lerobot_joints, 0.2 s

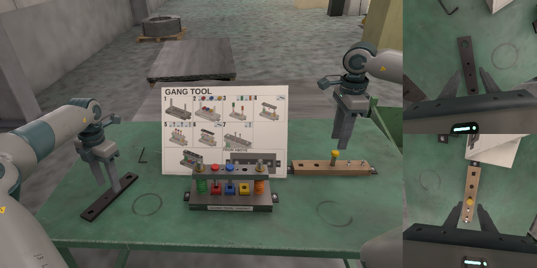R joints 112 52 -98 93 -76 99 -29, 613 -366 984, 0 0 -100, 94 -35 0, 46. L joints 114 35 -124 67 -64 81 -20, 736 352 912, 0 0 -100, -70 -71 0, 57. Torso joints 562. Base. Camera 45 193 1485, 82 -18 -54, -26 -96 -7
{"right_j1.pos": 112.5, "right_j2.pos": 52.3, "right_j3.pos": -97.9, "right_j4.pos": 93.1, "right_j5.pos": -75.9, "right_j6.pos": 99.0, "right_j7.pos": -28.9, "right_grip.pos": 36, "left_j1.pos": 114.1, "left_j2.pos": 34.7, "left_j3.pos": -123.6, "left_j4.pos": 66.7, "left_j5.pos": -64.3, "left_j6.pos": 80.9, "left_j7.pos": -20.3, "left_grip.pos": 45, "t1.pos": 562.2, "forward.pos": 0.0, "left.pos": 0.0, "turn_left.pos": 0.0}

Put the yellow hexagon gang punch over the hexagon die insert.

{"right_j1.pos": 111.7, "right_j2.pos": 52.7, "right_j3.pos": -98.0, "right_j4.pos": 93.7, "right_j5.pos": -76.5, "right_j6.pos": 98.1, "right_j7.pos": -28.7, "right_grip.pos": 36, "left_j1.pos": 114.1, "left_j2.pos": 34.8, "left_j3.pos": -123.6, "left_j4.pos": 66.8, "left_j5.pos": -64.3, "left_j6.pos": 80.9, "left_j7.pos": -20.3, "left_grip.pos": 45, "t1.pos": 562.3, "forward.pos": 0.1, "left.pos": -0.1, "turn_left.pos": 0.0}
